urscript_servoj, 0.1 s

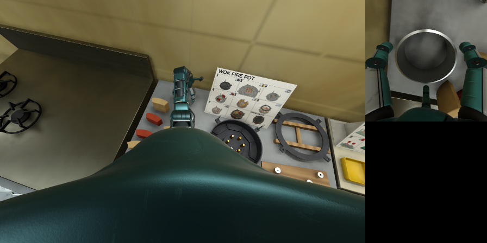R joints 0 37 59 -19 -61 -150, 639 -32 74, 0 0 -100, -90 44 0, 148, tips 0 -84 153, 72 42 153, -73 42 152. Torso joints 730. Base. Camera 90 -1 802, 41 -1 -91, -2 -100 0
servoj([0.0005, 0.6433, 1.0323, -0.3368, -1.0584, -2.6107])
rq_move(0)
set_thumb([0.000, -0.084, 0.153])
set_index([0.072, 0.042, 0.153])
set_middle([-0.073, 0.042, 0.152])
set_torso([0.730])
set_base([0.000, 0.000, 0.0000])

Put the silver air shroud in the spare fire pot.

servoj([0.0004, 0.6432, 0.9824, -0.3477, -1.0086, -2.5897])
rq_move(41)
set_thumb([0.000, -0.072, 0.153])
set_index([0.062, 0.036, 0.153])
set_middle([-0.062, 0.036, 0.152])
